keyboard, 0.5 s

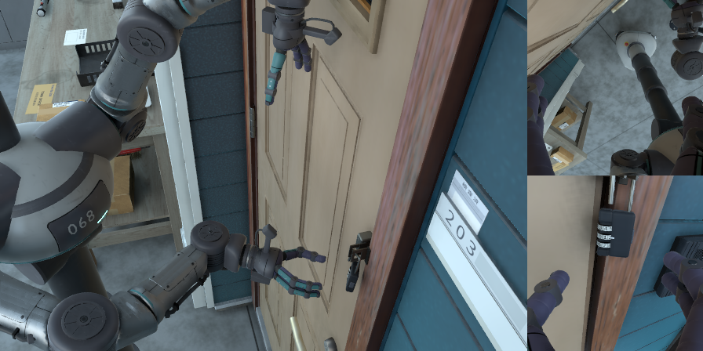R 80 635 437, 97 8 -24, -21 -25 -94, 60, tips 0 -36 96, 8 36 97, -8 36 97. L 33 392 595, 0 100 0, -51 0 -86, 83, tips 0 50 96, 8 -49 97, -8 -49 97. Camera 2064, 0 70 72, 100 0 0

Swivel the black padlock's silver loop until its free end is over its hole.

R> d17 f3 s5 x8 thumb 0 5 0 index 0 -4 0 middle 0 -4 0
